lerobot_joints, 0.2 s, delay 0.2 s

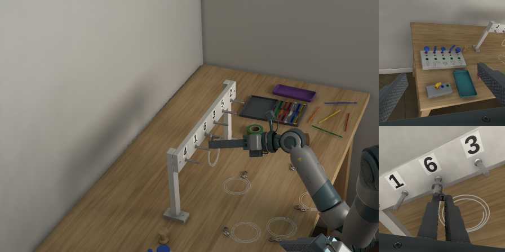R joints -6 18 75 120 -128 65 9, 355 -775 980, 83 -51 -21, -53 -64 -56, 11. L joints 76 31 -33 138 83 -89 -121, 474 25 1236, 39 -73 -57, -70 -63 33, 128. Torso joints 700. Camera 812 815 2155, -19 -81 -55, -96 26 -5
{"right_j1.pos": -6.1, "right_j2.pos": 18.0, "right_j3.pos": 75.3, "right_j4.pos": 120.1, "right_j5.pos": -128.4, "right_j6.pos": 64.6, "right_j7.pos": 9.3, "right_grip.pos": 8, "left_j1.pos": 75.6, "left_j2.pos": 31.4, "left_j3.pos": -32.6, "left_j4.pos": 137.9, "left_j5.pos": 83.5, "left_j6.pos": -88.8, "left_j7.pos": -121.0, "left_grip.pos": 100, "t1.pos": 700.4}

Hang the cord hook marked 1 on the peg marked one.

{"right_j1.pos": -6.9, "right_j2.pos": 17.5, "right_j3.pos": 76.2, "right_j4.pos": 121.3, "right_j5.pos": -127.7, "right_j6.pos": 65.2, "right_j7.pos": 9.6, "right_grip.pos": 0, "left_j1.pos": 75.6, "left_j2.pos": 31.4, "left_j3.pos": -32.6, "left_j4.pos": 137.9, "left_j5.pos": 83.5, "left_j6.pos": -88.8, "left_j7.pos": -121.0, "left_grip.pos": 100, "t1.pos": 700.4}
